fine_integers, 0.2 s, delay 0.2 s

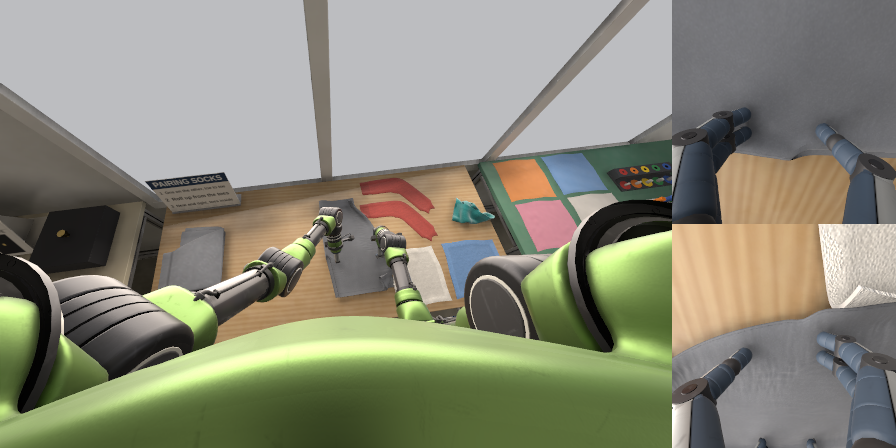R 407 -226 825, 0 0 -100, -99 -11 0, 71, tips 0 -44 145, 12 44 146, -12 44 147. L 398 -27 821, 0 0 -100, -99 -13 -1, 71, tips 0 44 146, 12 -44 147, -12 -44 147. Base. Head -5 66. Camera 92 -6 1818, 41 -4 -91, -9 -100 0
40664,-22595,82545,-23363,20961,-59,7091,0,-4433,14494,1151,4367,14634,-1151,4369,14651,39823,-2693,82113,-23552,20714,-29,7101,0,4445,14587,1151,-4381,14687,-1152,-4350,14667,0,0,0,-874,11504

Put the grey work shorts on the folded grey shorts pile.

40729,-22586,82371,-23361,20962,-61,6875,0,-4146,14494,1152,4135,14635,-1151,4138,14652,39834,-2632,81948,-23558,20711,-33,7007,0,4307,14536,1151,-4126,14680,-1152,-4146,14663,0,2,1,-863,11502
